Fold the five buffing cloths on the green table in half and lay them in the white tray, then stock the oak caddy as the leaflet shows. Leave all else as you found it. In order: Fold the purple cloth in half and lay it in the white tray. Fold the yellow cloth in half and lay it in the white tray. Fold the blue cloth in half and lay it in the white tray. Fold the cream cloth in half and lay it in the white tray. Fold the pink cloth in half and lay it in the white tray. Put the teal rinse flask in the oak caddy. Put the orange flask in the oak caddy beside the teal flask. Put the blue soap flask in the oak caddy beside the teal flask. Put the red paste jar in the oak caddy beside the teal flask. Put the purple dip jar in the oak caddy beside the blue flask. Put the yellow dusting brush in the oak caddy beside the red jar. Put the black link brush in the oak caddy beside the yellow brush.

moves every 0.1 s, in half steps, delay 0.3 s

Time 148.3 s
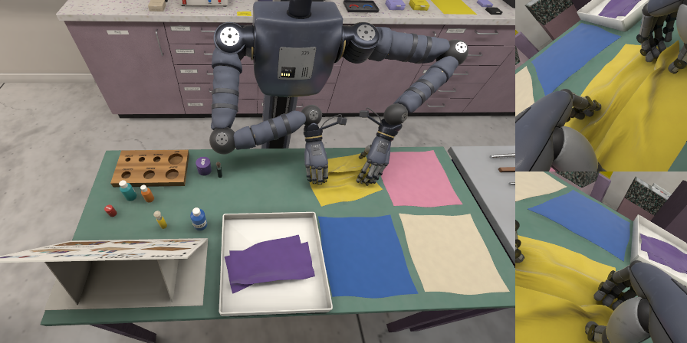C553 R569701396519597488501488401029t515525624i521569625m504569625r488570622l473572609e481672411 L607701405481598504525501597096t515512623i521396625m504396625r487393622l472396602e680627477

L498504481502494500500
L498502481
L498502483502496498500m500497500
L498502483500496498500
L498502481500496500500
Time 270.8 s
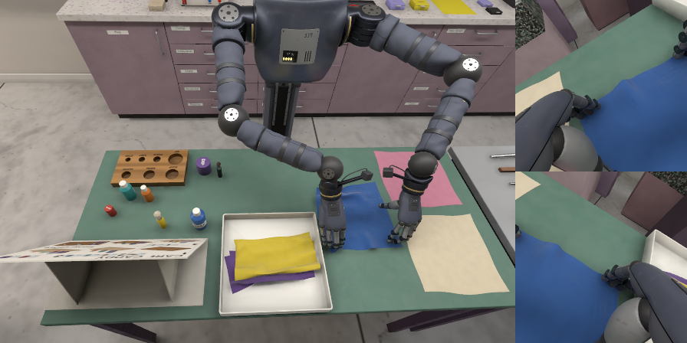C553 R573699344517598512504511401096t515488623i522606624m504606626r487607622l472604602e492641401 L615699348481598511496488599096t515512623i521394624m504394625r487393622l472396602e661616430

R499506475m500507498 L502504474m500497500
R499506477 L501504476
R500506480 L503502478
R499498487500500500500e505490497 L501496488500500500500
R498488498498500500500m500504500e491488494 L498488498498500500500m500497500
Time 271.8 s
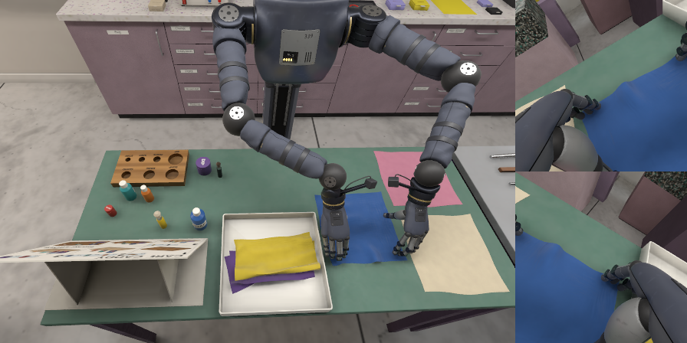C553 R573697337518598509504508400096t515488623i522606624m504612625r487607622l472604602e495637400 L615696340482598508495491600096t515512623i521394624m504392625r487393622l472396602e657615425

R502500529490500500500 L498500530490500500500
R502502519494500499500 L498502518494500501500
L499500506
L500500500
hold
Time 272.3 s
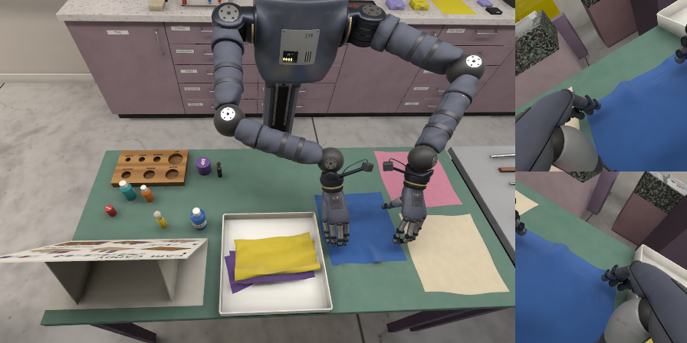C553 R574693345518598498504498400096t515487623i522606624m504606625r487607622l472604602e489639400 L615693347482598497495502600096t515512623i521394624m504393625r487393622l472396602e664615434

hold
hold
hold
hold
hold
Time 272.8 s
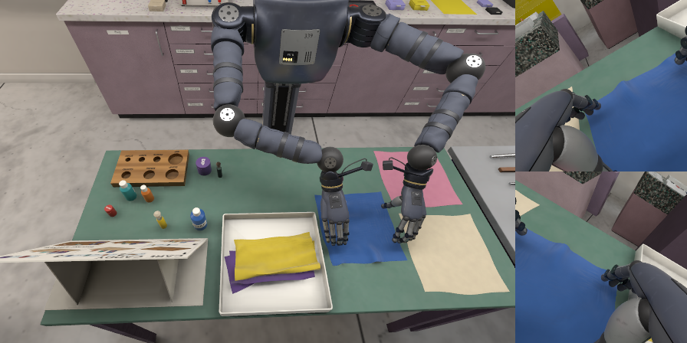C553 R574694345518598498504498400096t515487623i522606624m504606625r487607622l472604602e488639401 L615693347482598496495503600096t515512623i521394624m504393625r487393622l472396602e665615435

hold
L500502502
R499506504498496500500 L496508507500498502500
R499516506498494498500 L495514513500496502500
R496524507500494498500 L494522517500494502500
R496526509500494500500 L495526515498494500500
R496524507 L495526513500496500500e498510500
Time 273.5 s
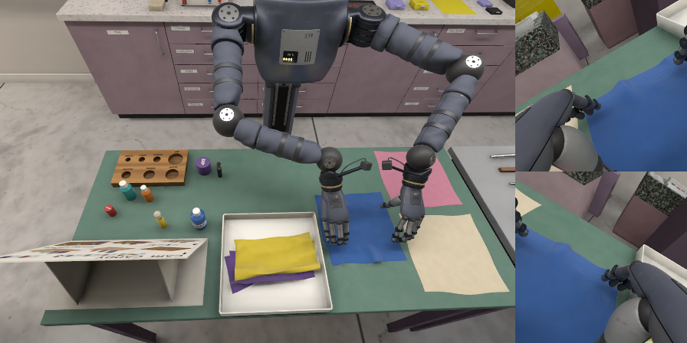C553 R574695345519598498506497400096t515488623i522606624m504606625r487607622l472604602e488640401 L615695348481598496494503600096t515512623i521394624m504393625r487393622l472396602e665616435

R497520505500498500500 L496520509
R498516502 L499514504
R500512500 L500512502
R500508500 L500508500
Rt500504501i499497501m500496500r500496500l500498501 Lt500497501i500504501m500504500r500504500l500502501
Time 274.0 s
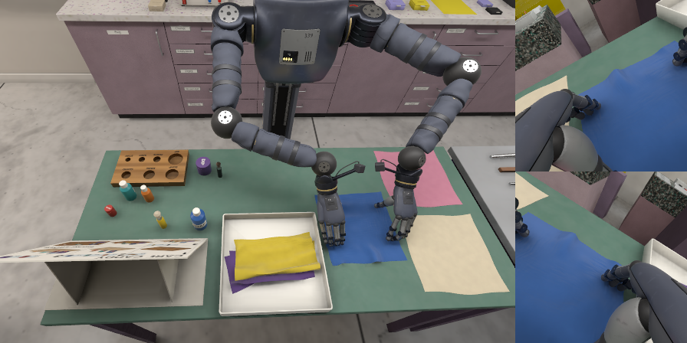C553 R573701347519598499509497400096t515488623i522606624m504606625r487607622l472604602e486643402 L613701351481598495491503600096t515512623i521394624m504393625r487393622l472396602e665619436

Rm500495500 L500506500500498500500t500491503i500503501m500502501r500506500l500504502
R500506500t500506501i500495501l500498501 Lt500482504i500507502m500506501r500506500l500504502
R500506500500500500500t500509502i500495501m500497501r500494500l500496502 Lt501469504i499512503m500509501
Rt500520503i500490502m500495501l500495503 Lt502456502i499519504m500513501
Rt501534502i500484502m500490501r500495500 L500506498t502459499i499517503m500512501r500501500
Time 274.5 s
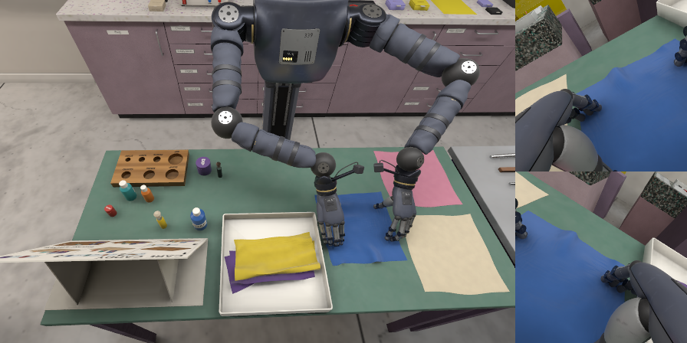C553 R573702347519598498509496401096t515489623i521603625m504606625r488603622l472602603e486644403 L613702351481598494490504599096t514511623i521397625m504393625r487398622l472399604e665620436

Rt502545499i499479502m500487501 Lt502463496i500513501m500508500r500502500l500502501
R499508494t502542496i499483500m500489500r500497500l500498501 Lt501475494i500508500m500505500r500503500
Rt502534493i500487498m500491499r500495500l500496502 L504510493498500500500t501478490i500509498m500516498r500505500l500504502
Rt502529488i500475493m500474497r500487500l500489503 Lt500498497i500503498m500510499r500505500l500504502
Rt501513494i500482495m500481499r500485500l500488503 L502506502500500500500t499511502i501503498m500513500r500517501l500514504
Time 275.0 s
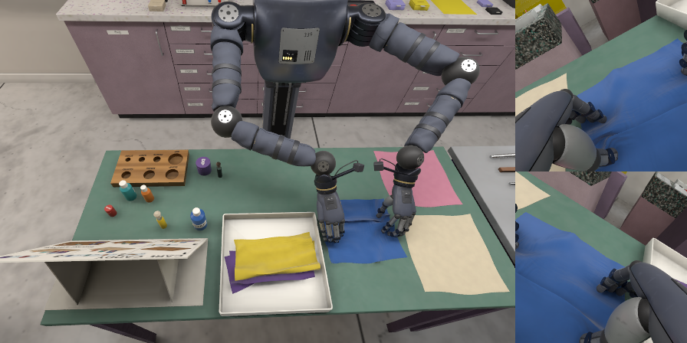C553 R573701348520598499510497401055t516518626i520581628m504594626r488597622l472597606e486644403 L613701352481598495490503599038t517467625i520420629m504409626r487401622l472401605e665620436

R497506503500500500500t499496501i500496498m500487499r500491500l500494501 Lt498531505i501493498m499503500r500513500l500510503
Rt498471508i501517503m500506501r500501500l500502500 Lt498536503i501484498m499493500r500501500l500501500
R500504502t498457507i501527502m500517501r500505500l500506499 L499502504t499527501i500485499m499489500r500493499l500494499
R500500502t498464504i501524501r500505500l500503500 L499500504t499521500m500491500
R500498502t499475501m500513501r500504500l500502499e499492496 L500498502500500500500t499515500m500498500r500498500
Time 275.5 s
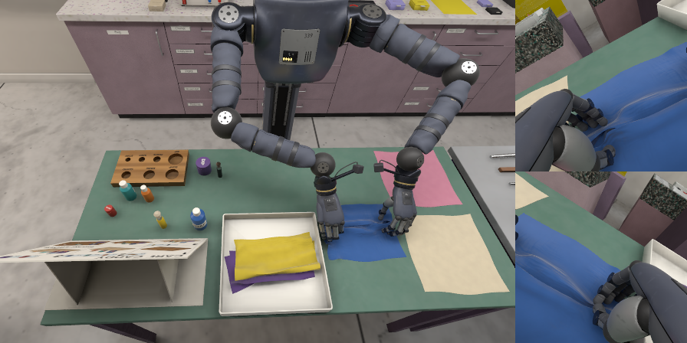C553 R573701347520598497510495401008t517545618i520562623m504573624r488585622l473585609e486644403 L614701351481598493490505599039t516474624i521423626m504418625r487417622l472414609e665620436

R500498502t499483499m500504500l500502499 L500496500t500511500
Rt499488499m500501500 Lt500507500
Rt500494499m500499500 L500496500t500498500
R500498500t500502500 Lt500495500
Rt500504501i499498500r500497500l499501500 Lt500494500
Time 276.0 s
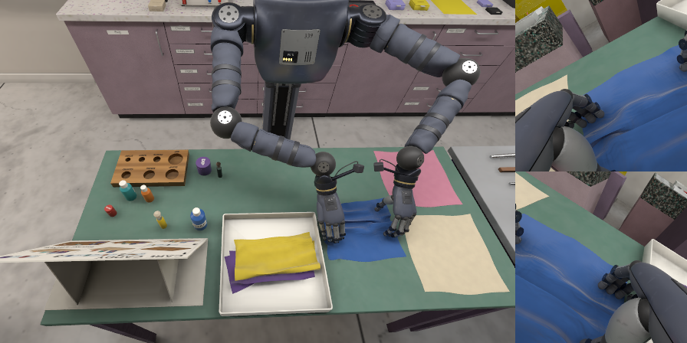C553 R573701347519598498510496401074t515502624i521590625m504591625r488591622l473589609e486643402 L613701351481598494490504599076t515501624i521411626m504409625r487409622l472408608e665620436

Rt500509501i499495500m500498500r500493500l499497500
Rt500513501i500492501m500497500r500493500
Rl500497500
Rt500505500i500496500m500497500r500496500l500497500
Rt500492500i500507500m500502500r500507500l500506499
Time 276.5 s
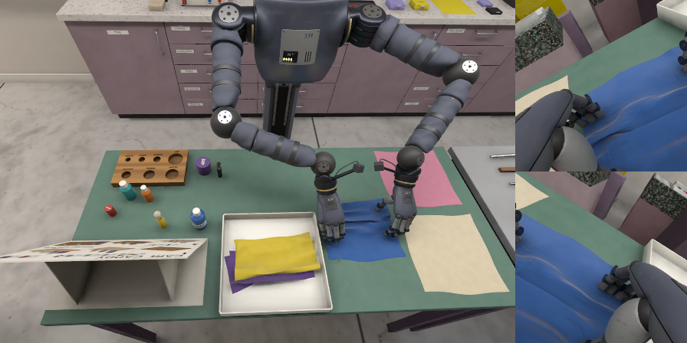C553 R573701347520598498510496401068t515505625i521587625m504589625r488586622l473587610e486643402 L613700351481598494490504599072t515497624i521410626m504410625r487410622l472408608e665620436

hold
hold
L500500500
Rl500501500
R500492500 L500492500
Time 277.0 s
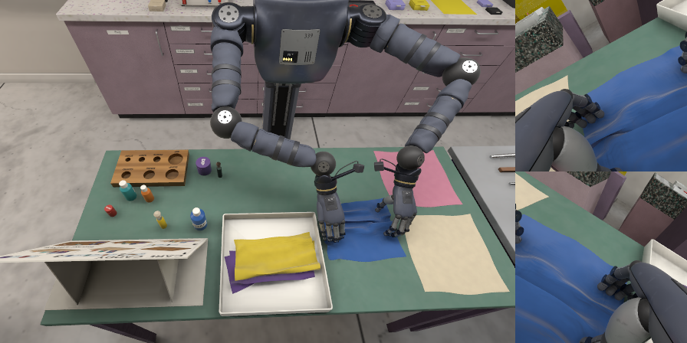C553 R573701347520598498510496401069t515505625i521589626m504589625r488590622l473591609e486643402 L613700351481598494490504599071t515496624i521410626m504410625r487410622l472408608e665620436

R500484500 L500484500t500497500i500501500m500502500r500501500l500501500
R498478500 L500480500t500494500m500501500r500503500l500502501
R498480500t500499500m500498500r500499500l500498501 L500480500t500498500i500500499r500501500l500503501
R500486498t500502500i500497500m500495500r500496500l500496501 L500484498t500497500i500504500m500505500r500504500l500504501
R500490498498500500500t500504500i500495500l500495501 L498490498498500500500t500497500i500501500m500501500r500505500l501505500
Rt500509500i500497500m500495500r500495500l500496500 L498494500t500485500i500507501m500504500
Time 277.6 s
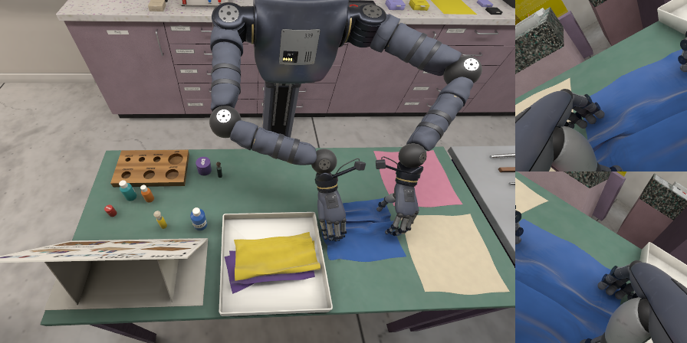C553 R573697347520598497510496401071t515503625i521590626m504590625r488591622l473591608e485642402 L614697351481598494490505599067t515493624i521411626m504411625r487411622l472409609e666619437

Rt500509500i500496500m500495500r500495500l499496500 L500498500t500495500i500505500m500505500r500503500l500503500
Rt500508500m500495500r500495500l499497500 Lt500497500r500505500l500504500
R500500500498500500500t500502500i500495500m500495500r500495500l500496500 L500500500498500500500t499500500i500504500m500505500r500505500l500505500
Rt500502500m500495500r500495500l500496500 Lt500497500i500505500m500505500r500505500l500505500
R500500500498500502500t500503500i500494500m500495500r500495500l500496500 L500500500i500505500m500505500r500505500l500505500
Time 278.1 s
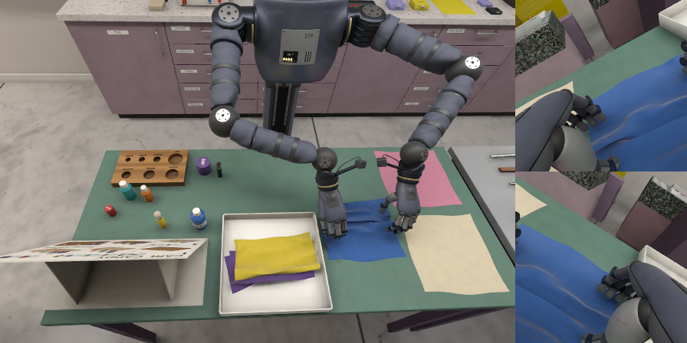C553 R573696347520598497510495401056t515512625i521584626m504582625r488584622l473584609e485641401 L614695351481598493490505599052t515484624i521418626m504417625r487417622l473416609e666618437

Rm500495500r500495500l500496500 L498500500498500500500t500497500i500505500m500505500r500506500l500505500
R500500498498500500500t500505500i500493500m500495500r500495500l500496500 Lt500497500i500505500m500505500r500506500l500505500
Rt500505500i500494500m500495500r500495500l500496500 L500502500498500500500t500496500i500505500m500505500r500506500l500505500
R500502500498500500500t500505500i500493500m500496500r500495500l500496500 L500502498t500496500i500505500m500505500
R500508500t500506500r500496500l500496500 L500506498498500500500t500496500m500504500
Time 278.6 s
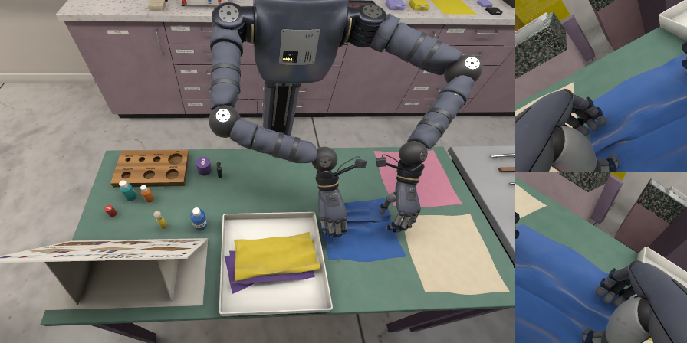C553 R573695346519598495510493401044t515516625i521577626m504574625r488576622l473578609e485641401 L613695351482598491490507599042t515481624i521425626m504424625r487425622l473424609e666618438

R500514500498500500500t500507498i500495499m500498499 L500512500t501493499i500505499m500502499
R500516500t500503500i500499500m500499500 L500518500t501500500i500501500m500501500
R500518502 L500520500t500500501
R500518502t500499500i500501500 L500518500t499502500
R500516500t500502500i500498500m500498500r500498500l500499500 L500514502t499499500i500502500m500501500r500502500l500502500
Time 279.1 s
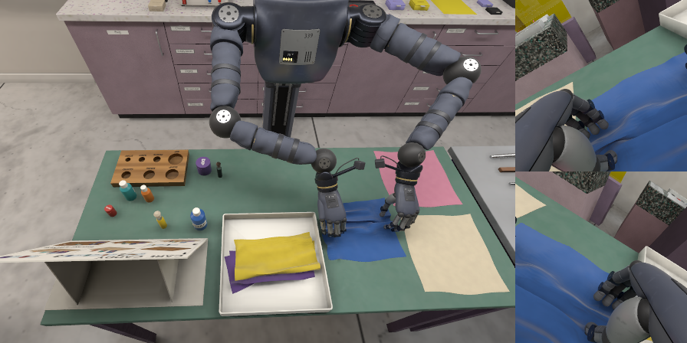C553 R573698346520598493510491401028t515525624i521568625m504569625r488570622l473572609e485642402 L614697350482598490490508599028t515474624i521432625m504430625r487430622l473428609e666619438

R500510500t500505499i500497499m500499500r500493500l500493500 L500510502t500495499r500506500l500506500
R498508500t500509498i500494499m500498499 L500506500t501486497i500507498m500503499l500506500
Rt500501500i500499500m500499500r499500500l500499500 Lt502477493i500511497m500506498
Rr500503500 Lt502478493i500511497m500506498r500502500l500502500
L500504498t501490497i500506499r500503500l500502500
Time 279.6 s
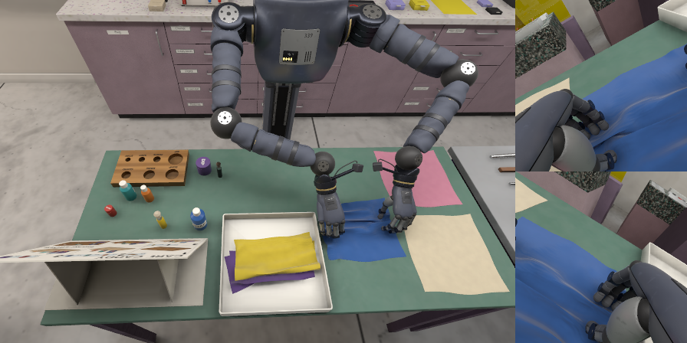C553 R573701346520598493510491401026t515526624i521567625m504568625r488566622l473568610e486644403 L614701351482598490490508599027t515474624i521433625m504431625r487434622l472432609e665622437

Rt500501500i500499500r500497500l500497500 Lt501494499i500505499m500504500r500503500l500503500
Rt501514496i500492498m500496499r500494500l500494500 Lr500503500l500503500
Rt502526491i499486496m500493498 Lt500497499m500503500r500504499l500504500
Rt503530488i499485495m500492497r500496500 Lt500501501i499504500r500505499
Rt502517493m500494498r500497500l500498500 Lt499504502i499502500m500500501l500503500
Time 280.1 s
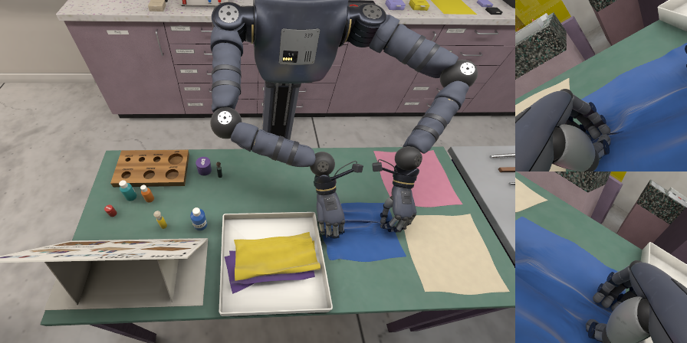C553 R573701346520598493510491401023t515528624i521565625m505567625r488565622l473567610e486644403 L614701350482598490490509599000t517455620i521442624m504438623r487438622l472437609e665622437

Rt502516493i500488496m500495499r500497500l500497500 Lt500501501i500503499
Ri500487495m500495499r500496500 L500504500500500500500t500498500i500504499m500501500r500502500l500502500
Rt503519490i499483494m500494498l500497500 Lt500492497i500507498m500504499
R500506502t502520489i499482493m500493498r500496499l500497500 Lt502481490i499512495m500507497
Ri499481493r500496499l500497500 Lt502476487i499515493m501508497r500502500l500501500
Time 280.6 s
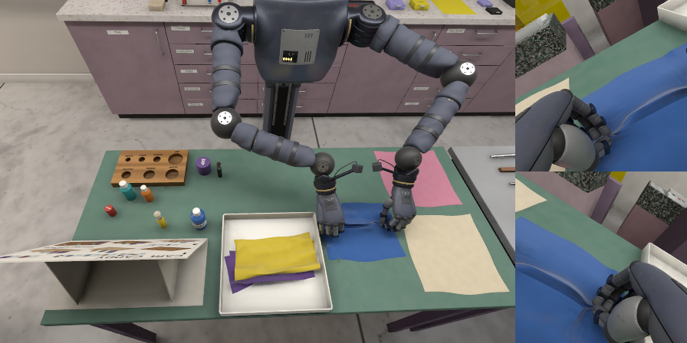C553 R573701346520598493510491401000t517547619i521559624m504558623r488560622l473561610e486644403 L613701351482598490490509599000t517457621i521443624m504440624r487443621l472441609e665622437

Rt503521489i499480492m500494498r500497500l500497500 Lt503475486i499516493
Rm500494498r500497500 L502504498i499517493l500501500
Rt503522487i498479491m500493497r500497500l500498500 Lm500507497r500501500l500502500
Ri499478491l500498500 Li500517493r500501500
Rt503522487m501493497r500498500 Li501518492m500507497
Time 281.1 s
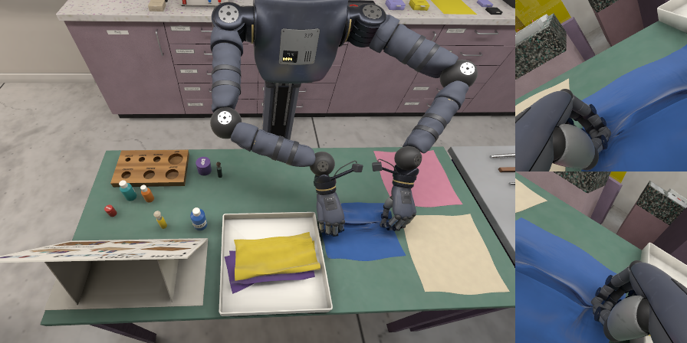C553 R573701346520598493510491401000t516549619i521558625m504555623r488555622l473557610e486644403 L613701350482598489490509599000t516449618i520445624m505444623r487445621l472443609e665622437

Rm501492497l500498500 Lt504481490r500501500l500501500
Rt503522488i492484493 Li495516493m500507497r500501500l500501500
Rr500499500l500498500 Li494510495m500508497r500502500l500502500
R500506500i493486493m500490496 L502502500
R500502500i495483492r500498500 L504498501t504484490i496512494m501509497l501502500
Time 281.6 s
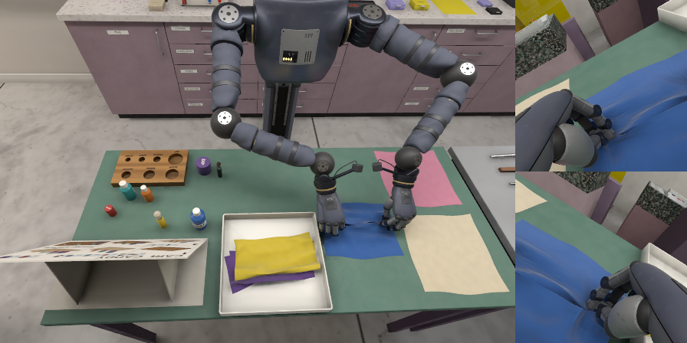C553 R573701346520598493510491401000t516553618i527550623m504556624r488552622l473554610e486644403 L613701350482598489490509599000t517444616i526452622m504444623r487447621l472445609e665622437

R500496500t504519488m501489496l500499500 L504494499i497513494r500501500e500490498
R500488500 L502486498e502482498
R500478500t505516490i497486493r500499500l500499500 L498478500i497514494m501508497r500501500l500501500e504484501
R498476502m501492496e493482492 L500476502i501515493
R498474500 L500474502m502507497r500501500l500501500
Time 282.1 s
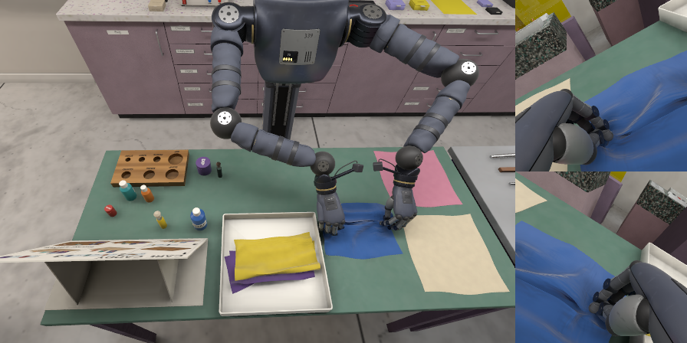C553 R573700346520598493510491401000t514557617i522548623m503553624r488550622l473552610e485644403 L614700350482598490490509599000t513441616i520450623m503447624r487449621l473447609e666621437

R500474500 L500474500t507485491r500501500l500501500
R502476500r500502500l499501500 L498476500i500515493
R500478500t505512493i498487494m501493497 L498478500
R500482500t503505497i499492497m501495498 L500482500
R500486500t501498500i500496500m501497499 L500486500r500501500
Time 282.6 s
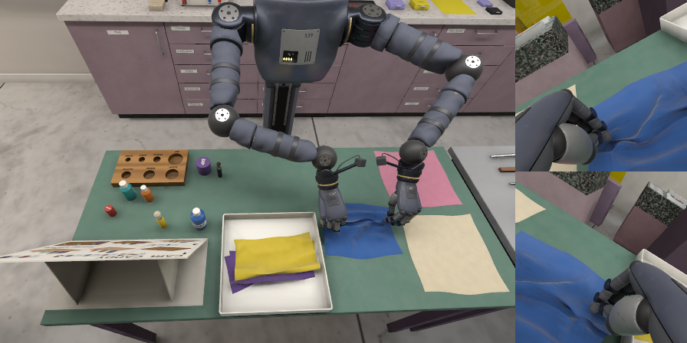C553 R573694346520598493510491401000t514558617i522549623m503553624r488549622l473551610e484640401 L614693350482598490490509599000t513442616i520451623m503448624r487450621l472449609e667617438

R500492500t500490503i501500502m501499500 L500492500t505489493i499513494m501506497r500499500l500498500
Rt499486504i500503502m500501501 Lt503496497i500509497m501504498
Ri500502501 Lt502503501i501504500m501502500
Rt498489503i500502500 Lt500511504i500500502m500499501
Rt498489503i502504501 Lt499514504i501497501m500498501
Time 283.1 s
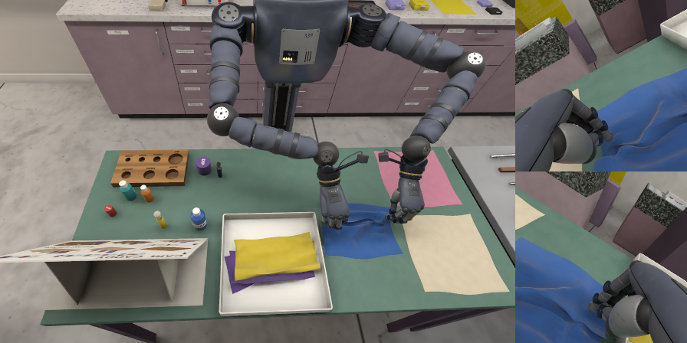C553 R573690346520598493510491401000t514554617i523550626m504552624r488551622l472552610e484639400 L614690350482598490490509599000t514441616i522451623m503448624r487450621l472448609e667615439

Rt498482505i502512503m500509503r499507502l498507501 Lt498521506i501491502m499490503r499492503l498493502
R500500500502500500500t497464507i504530504m499525505r498530505l496527502 L500500498502500500500t497540508i503472504m499475505r499469505l495475502
R500500498504500501500t494444505i503548501m499549503r499544502l498541497 L501500496504502501500t494561505i502452502m498455504r498456503l498457496
R499500496504502501500t500450498i502543496m501545498r500543498l501537494 L499500494504502501500t500551500i500456497m501459500r500458498l501461492
R499500496506502499500t502468496i498528495r502526496 L499500494506502499500t503530497i497472495r502475496l503478494
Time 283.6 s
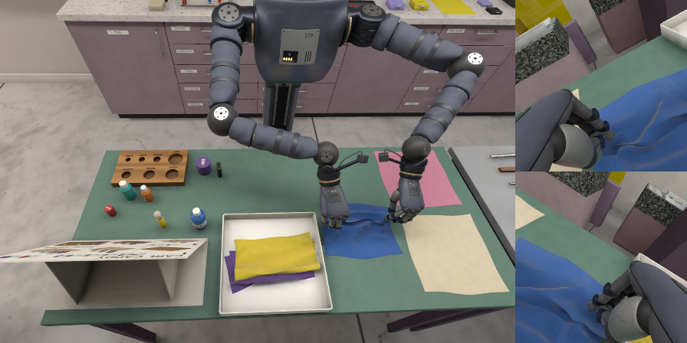C553 R573690346520598493510491401000t513544619i525556627m503555626r487555623l471556610e484639400 L614690350482598490490508599000t514449617i524447626m503446625r487445623l471443611e667615439

R500500498508502500500t504487498i496514496m501512497r501514496l503512494 L501500494508502500500t504514498m502485497r502486496l503488494
R501500496508502502500r501506498l502507496 L502500492508502500500i498496499m501492498
R501500496506502501500t501500501 L500500492506502499500t501502500m500495498l501497498
R499502496506502501500t501501501i499503499 L499500494506502501500i499500500
R499502496506502501500 L499502494506500501500
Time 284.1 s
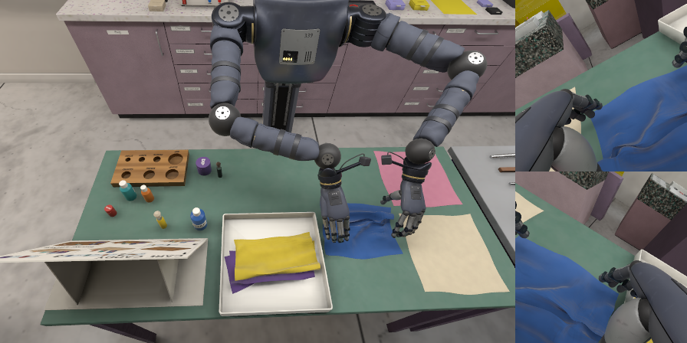C553 R573690345519598499508497400096t513488621i524603625m504606626r487605622l472600605e485638400 L614690349482598496492503600096t514512622i523395624m504397627r487395622l471398603e666614436

R498502498506502499500t501500501i499502499 L499502494506500499500l500499500
R498502498506502499500 L501502494506502499500t501500501i499500500
R498502498506500501500i499500500 L501502494506502499500
R500502498506500501500 L499502494506502499500
R501504496506502501500 L499502494
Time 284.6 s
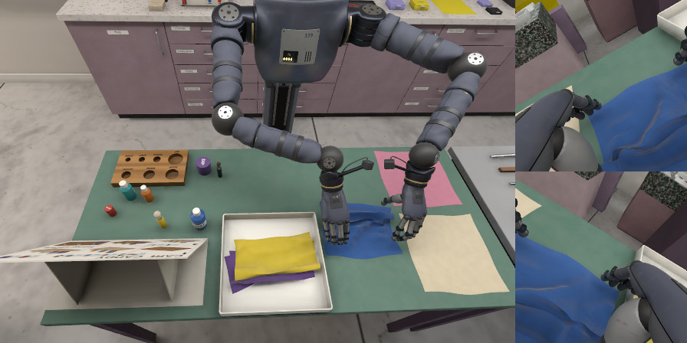C553 R573691344519598504506503400096t514488623i522605624m504606625r487607621l473602603e487637400 L614690347481598502493496600096t514512622i522395624m504393625r487394621l472395602e664613433

R500504498504502501500 L501502494504500501500
R498502498504502501500 L501504496504500501500
R498502498 L501504496504502499500
R500504498504500501500 L498504498
R500504498 L498502498502500500500
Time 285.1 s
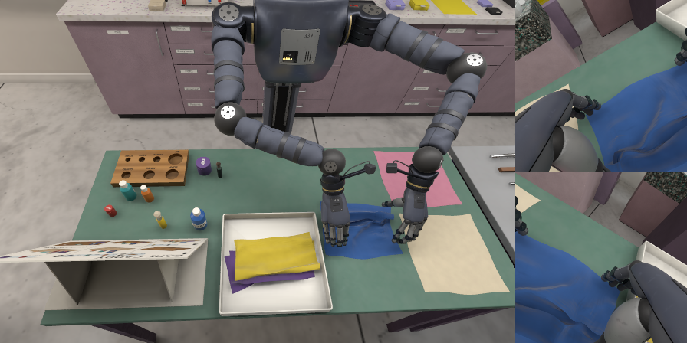C553 R573692344518598509505508400096t515488623i521606624m504606625r487607621l473603603e489637400 L614691346481598507494492599096t515512623i521395624m504393625r487393621l472395602e662612431

R500504500502500500500 L500504498502500500500
R498504500 L500504498502500500500
R498504500502502500500 L500504498502500500500
hold
R500504500 L500502500
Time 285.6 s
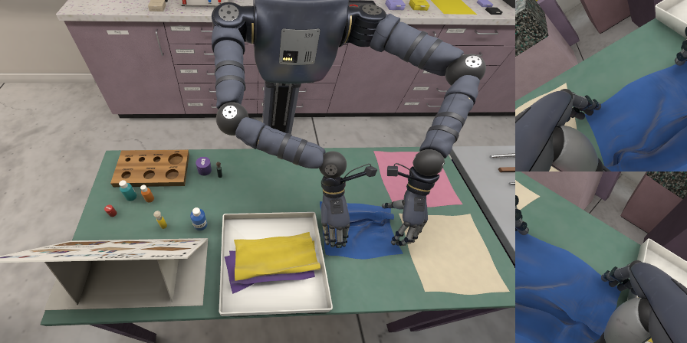C553 R573693344517598512505511401096t515488623i521606624m504606625r487607621l473603603e491637400 L614692345482598510495489599096t515512623i521395624m504393625r487393621l472395602e661613429

R500504500 L500504500
R500504500 L500506500
R500506500 L500506500
R500506500 L500506500
R500506500 L498506500
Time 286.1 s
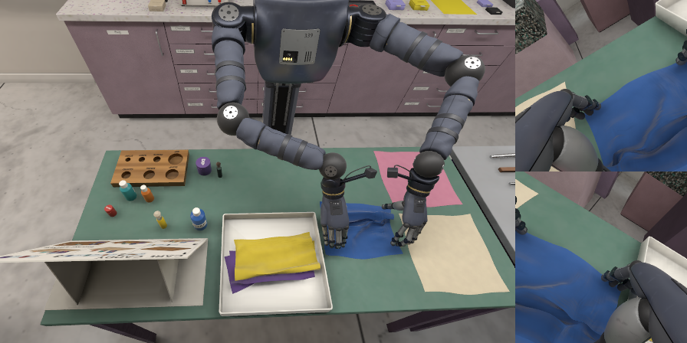C553 R573694343517598512504512401096t515488623i521606624m504606625r487607621l473603603e491637400 L614693345481598511495488599096t515512623i521395624m504393625r487393621l472395602e660613429

R500506500 L498506502
R500506500 L500506502
hold
R500502500 L500502500
hold
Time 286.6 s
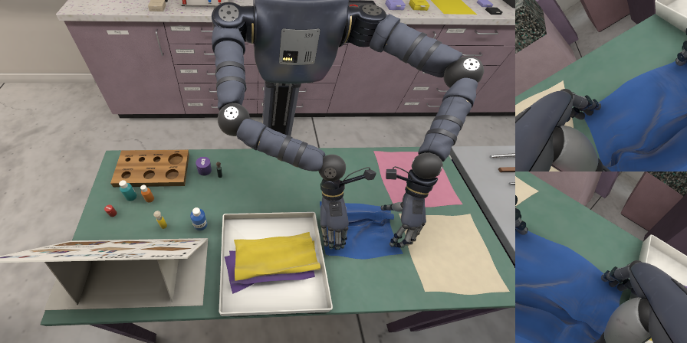C553 R573695343517598513504512401096t515488623i521606624m504606625r487607621l473603603e492638400 L614695345481598511495488599096t515512623i521395624m504393625r487393621l472395602e660614428

hold
R500508500 L500508500e497496495
R500516500e502502500 L500516500
R500518502e502500500 L500518500
R500512500 L500514500
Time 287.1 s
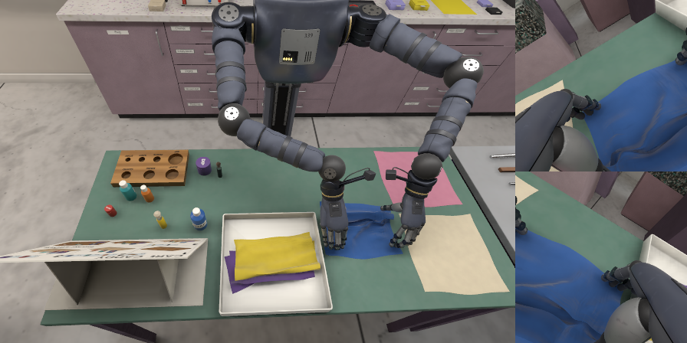C553 R573696343517598512504512401096t515488623i521606624m504606625r487607621l473603603e492638400 L614696345481598511495488599096t515512623i521395624m504393625r487393621l472395602e660614428

R500510502 L500510502
R500506500 L500504500
R500506492 L500504492
R500506484 L502504482
R501506476m501502500 L501504476502502500500
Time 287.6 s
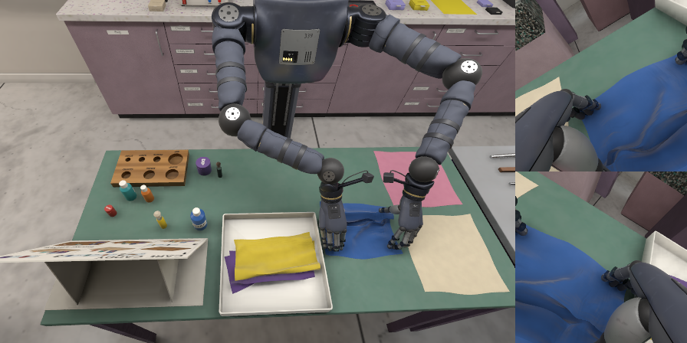C553 R573699343517598512504511401096t515488623i521606624m504607625r487607621l473603603e492639401 L614699345481598510495489599096t515512623i521395624m504393625r487393621l472395602e659615427

R500506471 L502504472
R501506467m501506499 L501504467
R499506465m500508499 L501504466m500496500
R500506463m500509499 L502504464m500495500
R500506463m499509499 L502504464
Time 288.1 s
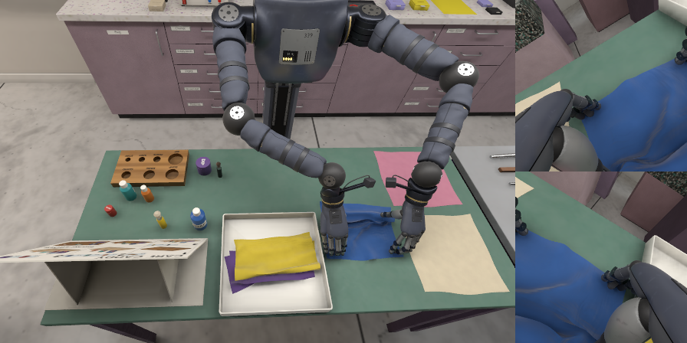C553 R573699338517598512504511401096t515488623i521606624m505601626r487607621l473603603e495638401 L614699340481598511496488599096t515512623i521395624m504397625r487393621l472395602e656616425

R500506463m499509499 L501504466m500495500
R500506463 L501504466m500495499
R499506465m499507499 L501506467
R499506469m499507499 L502506470
R500506473 L502504474
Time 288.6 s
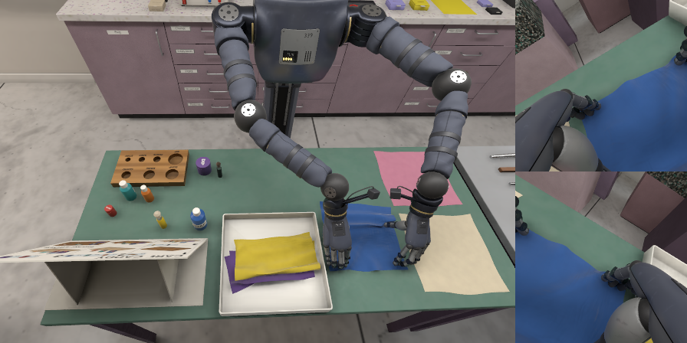C553 R574699329517598512504511401096t515488623i521606624m505606625r487607621l473603603e504636401 L615699331481598511496488599096t515512623i521395624m504395626r487393621l472395602e650619420

R499504477 L501504478m500496500
R499498487500500500500m499506499 L501496488500500500500m500497500
R498490498498500500500 L500490498496500499500
R497484505494500499500m500499500 L501482506494500499500m499500500
R496482518492500500500m500495501 L499480516492500498500m500503500e524474511
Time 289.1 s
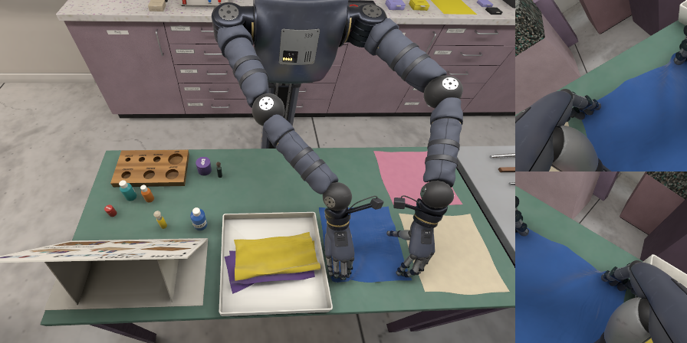C553 R574699323517598512504511401096t515488623i521606624m504609625r487607621l473603603e517632404 L615699324481598511496488599096t515512623i521395624m504393625r487393621l472395602e644622416

R498486528490500500500e438506484 L498484526488498499500m500503500
R499492533488500499500m500496501 L499490534487500501500
R499500534488500497500 L498498536490500500500
R499504533492500498500 L499504534492500500500
R499504524494500499500 L496504526494500501500
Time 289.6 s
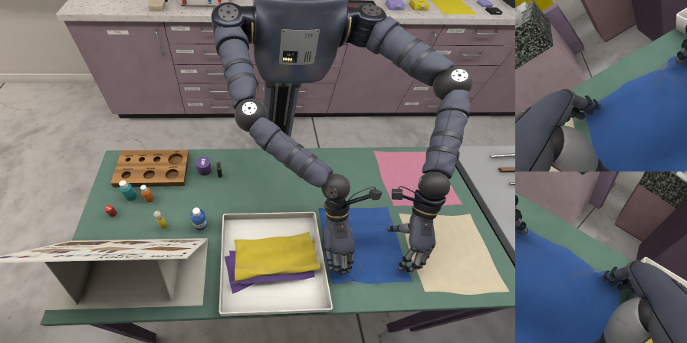C553 R573696326517598504504504400096t515488623i521606624m504608625r487607621l473603603e504634401 L615695328482598503495496600096t515512623i521395624m504393625r487393621l472395602e649617419

R499504516 L498504518496500501500
L498502510
hold
hold
R500500502
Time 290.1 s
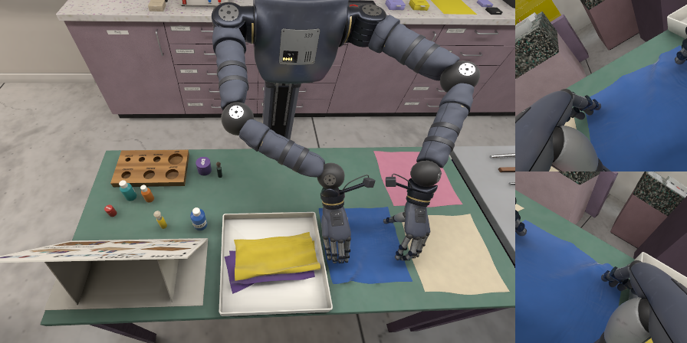C553 R573696333519598498504497400096t515488623i521606624m504606626r487607621l473603603e494637400 L615696335482598496495503600096t515512623i521395624m504393625r487393621l472395602e657616425

hold
hold
R500506502 L500508502
R500514502498500498500 L498516502500500502500
R500518502 L497520503
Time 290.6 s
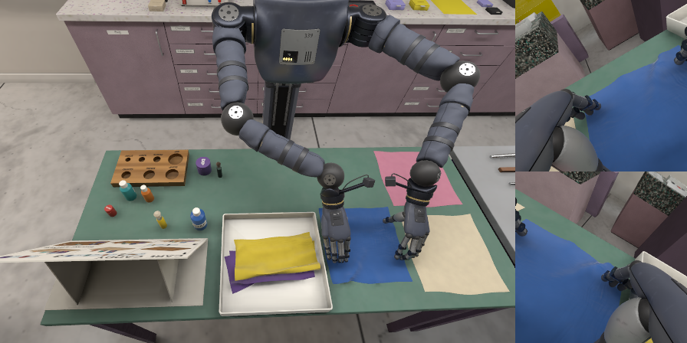C553 R573697333519598498504497400096t515488623i521606624m504606626r487607621l473603603e494637400 L614696335482598496496503600096t515512623i521395624m504393625r487393621l472395602e657616426

R500518502 L497520503
R500516502 L498516502
R500514502 L498512500
L500508500
R500506500t500504501i500497501m500496500r500496500l499499501 Lt500496501i500503501m500504500r500504500l500503502
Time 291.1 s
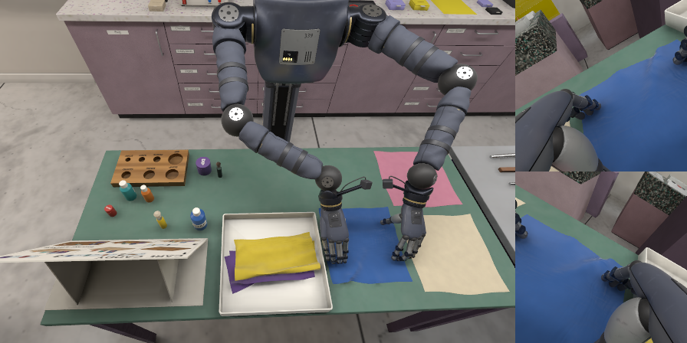C553 R573700333520598497504497400096t515488623i521606624m504606626r487607621l473603603e494639401 L614701335481598496496503600096t515512623i521395624m504393625r487393621l472395602e656618425

Rt500510503m500498500r500494500l500497501 L500506500t500489503i500505502m500504501r500506500l500505503
Rt501517504i500494502m500496501 Lt500471505i499515504m500511501r500507500l500505503
R500504500t501528503i500490503m500492501r500497500l500498501 Lt501456503i499522504m500515501r500506500l500505502
Rt501538501i499485503m500489501 Lt501460501i499518502
Rt501540498i499483503m500489501 L503508497498500500500t501465498i500513500m500509500r500503500l500502501
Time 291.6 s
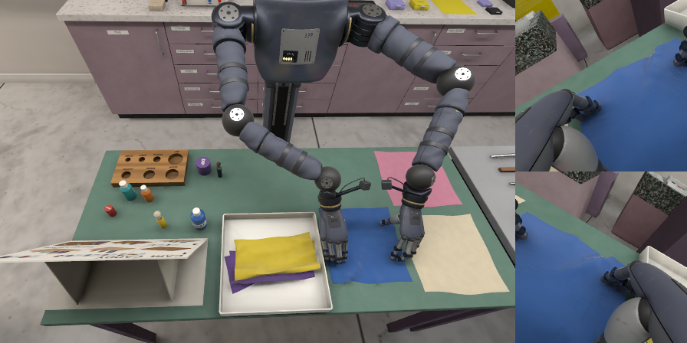C553 R573702333520598497504496400096t515490624i521603625m504606625r488602621l472600604e495640402 L614701335481598496495503600096t515509624i521399626m504395625r488398621l472399604e656619425

Rt502534494i499485501m500491500r500497500l500498501 Lt501473495i500508498m500505499r500503500l500502501
Rt502534487i500479497m501478497r500492500l500494503 Lt500483495i500504498m500504499r500504500l501503502
Rt501517491i500484495m500483498r500488500l500493503 Lt498504497i501507497m500518500r499520500l501524503
R500508500500500500500t499497500i501498497m500488499r500492500l500494503 Lt497520498i501497498m500509500r500515500l500511503
R500504502t498468509i501516500m499505501r500500501l500499500 Lt498529500i501487499m500499500r500502500l500500501
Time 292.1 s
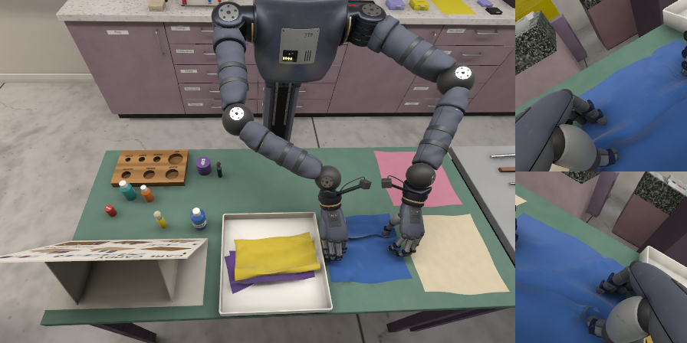C553 R573701334520598497504496400035t517536623i520580629m504592626r488599621l472599605e495640402 L614701336481598496496503600037t517470626i520424628m504412625r488405621l472404607e656619425

R499502504t498455508i501525501m500513501r500505500l500503499 L501506504t499526500i500479500m500486499r501486500l500487498
R500498502t499462504i500520500m500514501 L501502504t500521500i500484500m500484500l501491498
R498498500t499472499m500510500 L500500502t500519500m500491500l501495498
R500498500t499481498m500503500 L500498502t500514499m500498500r500498500l500496499
Rt499488498 L500496500m500501500
